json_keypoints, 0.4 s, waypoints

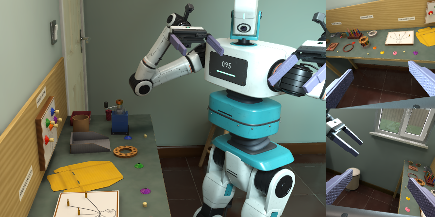R 292 34 426, 23 94 -26, 97 -22 5, 128. L 237 357 383, 82 -4 -57, -13 -98 -12, 128. Base. Camera 1097 1022 657, -52 -79 -33, -84 54 2
{"right": {"points": [265.2, -78.8, 457.3, 220.4, 50.3, 422.7, 364.5, 17.5, 430.2]}, "left": {"points": [138.6, 361.4, 451.7, 227.1, 283.7, 374.2, 246.7, 429.3, 391.9]}, "base": [0.0, 0.0, 0.000]}

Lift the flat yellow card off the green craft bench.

{"right": {"points": [346.5, -68.4, 406.1, 333.1, 67.0, 368.9, 464.6, -0.9, 369.2]}, "left": {"points": [229.6, 382.5, 409.9, 321.1, 309.0, 344.9, 327.1, 427.8, 329.7]}, "base": [0.0, 0.0, 0.001]}
